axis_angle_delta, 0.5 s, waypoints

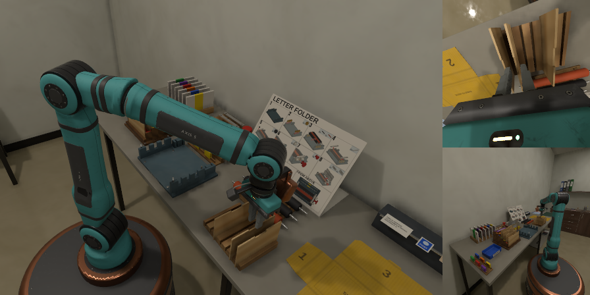R 323 -499 135, 0 0 -100, 15 99 0, 20. Camera -162 -809 802, 58 56 -59, 72 -69 6

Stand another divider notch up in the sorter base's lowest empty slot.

position: 0.0 -0.1 -4.2; rotation: 0.34 0.22 -0.91 0.2
